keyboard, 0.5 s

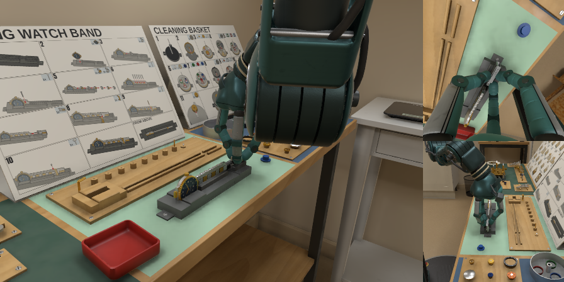R 61 251 611, 0 100 0, 76 0 -65, 10, tips 0 -14 153, 11 7 152, -12 7 152. Base. Camera 295, 1 35 94, 100 -3 0

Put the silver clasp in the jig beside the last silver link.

> f1 z6 thumb 0 -8 2 index 5 4 1 middle -4 4 1
